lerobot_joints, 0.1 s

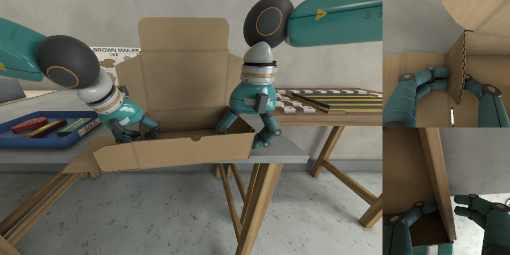R joints 83 50 -69 101 -103 86 -21, 481 -124 31, 3 -1 -100, 0 -100 1, 27, tips 0 -23 130, 12 21 131, -12 22 130. L joints 81 60 -80 111 -134 55 -2, 544 133 12, 50 -19 -84, 1 -97 23, 0, tips 0 12 130, 12 -3 130, -12 -5 129. Torso joints 447. Base. Head 0 26. Camera 197 0 218, 90 0 -44, 0 -100 0
{"right_j1.pos": 83.2, "right_j2.pos": 49.5, "right_j3.pos": -68.5, "right_j4.pos": 100.9, "right_j5.pos": -103.3, "right_j6.pos": 86.2, "right_j7.pos": -21.2, "right_grip.pos": 21, "right_thumb_x.pos": 0.0, "right_thumb_y.pos": -22.9, "right_thumb_z.pos": 130.0, "right_index_x.pos": 11.5, "right_index_y.pos": 21.0, "right_index_z.pos": 130.6, "right_middle_x.pos": -11.5, "right_middle_y.pos": 21.6, "right_middle_z.pos": 130.2, "left_j1.pos": 80.8, "left_j2.pos": 59.9, "left_j3.pos": -80.0, "left_j4.pos": 111.0, "left_j5.pos": -134.4, "left_j6.pos": 55.5, "left_j7.pos": -1.6, "left_grip.pos": 0, "left_thumb_x.pos": 0.0, "left_thumb_y.pos": 12.1, "left_thumb_z.pos": 129.8, "left_index_x.pos": 11.5, "left_index_y.pos": -3.2, "left_index_z.pos": 130.1, "left_middle_x.pos": -11.5, "left_middle_y.pos": -5.4, "left_middle_z.pos": 129.5, "t1.pos": 446.8, "forward.pos": 0.0, "left.pos": 0.0, "turn_left.pos": 0.0, "pan.pos": 0.0, "tilt.pos": 26.3}

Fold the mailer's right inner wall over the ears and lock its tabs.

{"right_j1.pos": 83.1, "right_j2.pos": 49.3, "right_j3.pos": -69.1, "right_j4.pos": 100.8, "right_j5.pos": -106.0, "right_j6.pos": 84.7, "right_j7.pos": -21.8, "right_grip.pos": 20, "right_thumb_x.pos": 0.0, "right_thumb_y.pos": -21.5, "right_thumb_z.pos": 129.7, "right_index_x.pos": 11.5, "right_index_y.pos": 21.1, "right_index_z.pos": 130.5, "right_middle_x.pos": -11.5, "right_middle_y.pos": 21.2, "right_middle_z.pos": 130.9, "left_j1.pos": 79.8, "left_j2.pos": 59.8, "left_j3.pos": -80.0, "left_j4.pos": 110.8, "left_j5.pos": -135.4, "left_j6.pos": 54.6, "left_j7.pos": -1.1, "left_grip.pos": 0, "left_thumb_x.pos": 0.0, "left_thumb_y.pos": -4.4, "left_thumb_z.pos": 118.7, "left_index_x.pos": 11.5, "left_index_y.pos": 8.0, "left_index_z.pos": 122.2, "left_middle_x.pos": -11.5, "left_middle_y.pos": 7.1, "left_middle_z.pos": 122.3, "t1.pos": 446.9, "forward.pos": 0.1, "left.pos": 0.0, "turn_left.pos": 0.0, "pan.pos": -0.1, "tilt.pos": 26.3}
